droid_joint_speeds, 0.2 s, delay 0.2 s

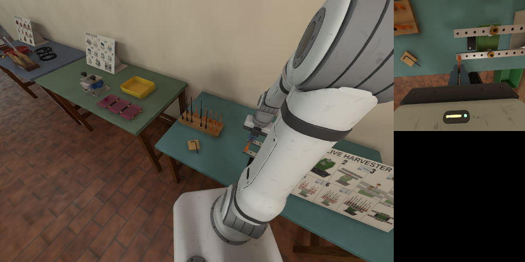R joints 29 7 136 -1 36 7, 357 -164 249, 0 -1 -100, -58 -81 0, 4. Torso joints 543. Base. Camera -2 141 808, 61 -7 -79, -12 -99 0

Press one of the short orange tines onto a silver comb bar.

[0.00, 0.03, 0.01, 0.00, -0.03, 0.00, 1.00, -0.002, 0.000, 0.000, 0.00]
